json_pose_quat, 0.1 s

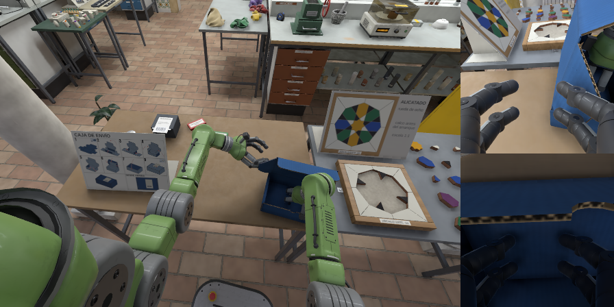R 523 -179 23, 26 -1 -96, 7 100 1, 49, tips 18 -32 147, 18 33 146, -18 33 147, -18 -32 147. L 618 0 168, 21 -87 -44, -98 -17 -12, 43, tips 18 29 147, 18 -30 146, -18 -30 146, -18 29 147. Base. Camera 103 19 810, 60 14 -79, 22 -97 0
{"right": {"position": [0.523, -0.179, 0.023], "rotation": [0.133, 0.038, 0.990, 0.002], "gripper": 0.049, "thumb": [0.018, -0.032, 0.147], "index": [0.018, 0.033, 0.146], "middle": [-0.018, 0.033, 0.147], "ring": [-0.018, -0.032, 0.147]}, "left": {"position": [0.618, 0.000, 0.168], "rotation": [0.300, 0.628, -0.570, 0.437], "gripper": 0.043, "thumb": [0.018, 0.029, 0.147], "index": [0.018, -0.030, 0.146], "middle": [-0.018, -0.030, 0.146], "ring": [-0.018, 0.029, 0.147]}, "base": [0.000, 0.000, 0.000]}

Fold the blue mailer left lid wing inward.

{"right": {"position": [0.520, -0.179, 0.011], "rotation": [0.130, 0.041, 0.991, 0.014], "gripper": 0.051, "thumb": [0.020, -0.035, 0.147], "index": [0.018, 0.032, 0.146], "ring": [-0.018, -0.033, 0.147]}, "left": {"position": [0.600, -0.013, 0.162], "rotation": [0.365, 0.592, -0.582, 0.421], "gripper": 0.044, "thumb": [0.018, 0.030, 0.147], "index": [0.018, -0.030, 0.147], "ring": [-0.018, 0.030, 0.147]}}
